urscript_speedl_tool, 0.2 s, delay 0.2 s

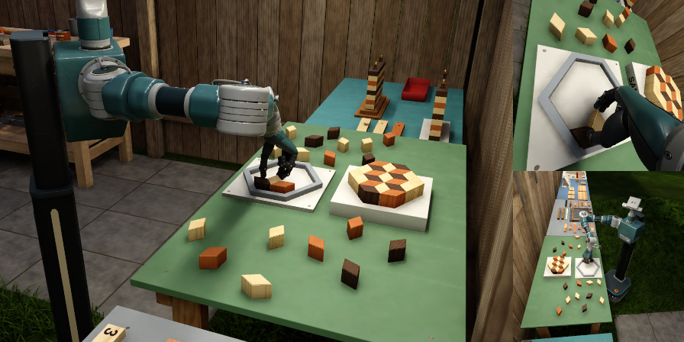R 54 594 1296, -21 97 -14, 81 25 53, 45, tips 15 17 125, 24 76 126, 7 76 126, -10 40 66, -22 39 60. Base. Camera 650, 1 41 91, 100 -1 0

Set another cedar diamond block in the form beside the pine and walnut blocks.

speedl(in_tool([0.001, -0.003, -0.014, 0.00, 0.00, 0.00]), a=5)
rq_move(136)
set_thumb([0.000, 0.000, 0.000])
set_index([0.000, 0.000, 0.000])
set_middle([0.000, 0.000, 0.000])
set_ring([0.000, 0.000, 0.000])
set_little([0.000, 0.000, 0.000])
set_base([0.000, 0.000, 0.00])
